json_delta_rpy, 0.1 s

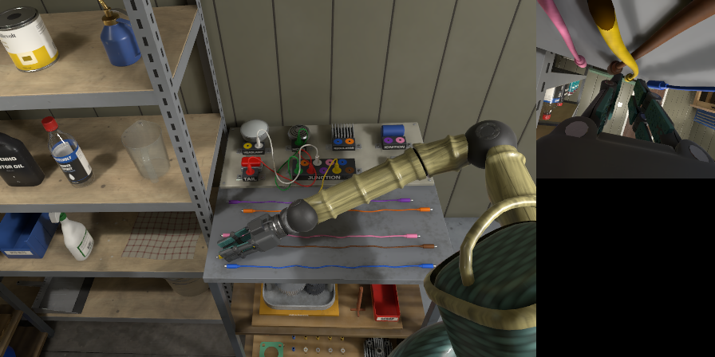R 610 358 853, -2 93 -37, -100 -2 -1, 22. Base. Camera -71 274 1845, 68 -5 -73, -17 -98 -9

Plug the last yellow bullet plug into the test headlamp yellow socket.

{"arm": {"position": {"x": 0.0, "y": 0.7, "z": -1.6}}}
